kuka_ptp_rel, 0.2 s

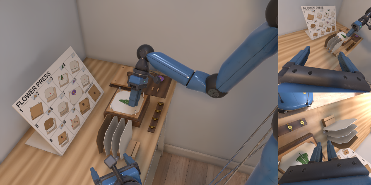R joints 11 15 90 36 -105 10, 534 -174 945, 6 56 -83, 17 81 56, 20. L joints 26 -7 127 55 -91 125, 472 206 1073, 61 -61 -50, -71 -71 0, 94. Torso joints 759. Base. Camera 265 556 1757, 23 -68 -69, -95 -31 0

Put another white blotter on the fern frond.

R: PTP_REL {A1 0.44, A2 -0.27, A3 -0.82, A4 4.04, A5 -0.32, A6 21.47}
